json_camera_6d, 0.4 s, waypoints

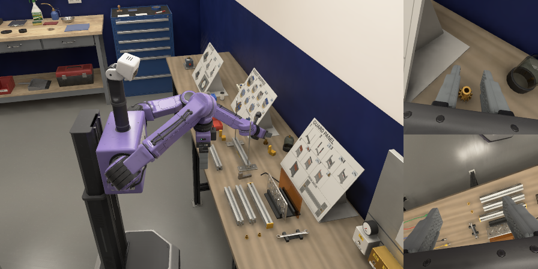R 5 80 1253, 2 84 54, -4 -54 84, 94. L 367 -5 1964, 66 14 74, 65 40 -65, 33. Base. Camera 1138, -2 -84 -54
{"right": {"position": [0.005, 0.080, 1.253], "rotation": [-0.999, 0.034, -0.023, -0.038, -0.543, 0.839], "gripper": 0.094}, "left": {"position": [0.367, -0.005, 1.964], "rotation": [0.387, -0.905, -0.176, 0.649, 0.403, -0.646], "gripper": 0.033}, "base": [0.000, 0.000, 0.000]}

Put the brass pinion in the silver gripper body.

{"right": {"position": [0.005, 0.080, 1.253], "rotation": [-0.999, 0.033, -0.023, -0.037, -0.543, 0.839], "gripper": 0.094}, "left": {"position": [0.367, 0.024, 1.984], "rotation": [0.380, -0.910, -0.168, 0.668, 0.395, -0.631], "gripper": 0.033}, "base": [0.000, 0.000, 0.000]}
